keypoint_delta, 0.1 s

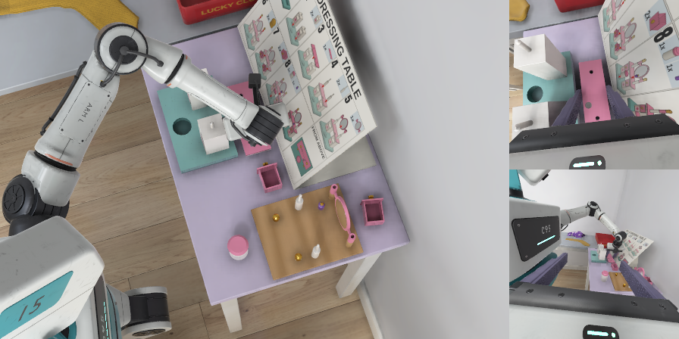R -84 1296 76, -19 17 97, 98 1 20, 128. L -23 1546 640, -13 89 44, 96 0 28, 59. Base. Camera 2350, 0 95 32, 100 0 0

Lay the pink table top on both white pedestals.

L500500500489500497511500503 B500500500
